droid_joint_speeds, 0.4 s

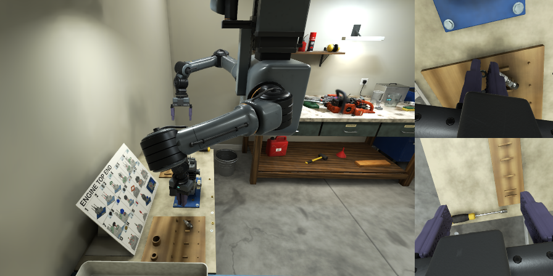R joints 119 72 -122 119 -71 16 48, 400 -325 301, 0 26 -97, 100 0 -1, 94. L joints 82 30 -120 112 -61 -19 56, 350 141 83, 0 0 -100, -92 39 0, 11. Torso joints 721. Base. Camera 228 833 772, 1 -89 -46, -100 -2 0

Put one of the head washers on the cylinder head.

[0.01, 0.00, -0.03, 0.00, 0.02, 0.00, 0.00, 0.00, 0.46, -0.11, 0.25, 0.34, -0.35, 0.42, -0.19, 0.91, 0.004, 0.000, 0.000, 0.000]
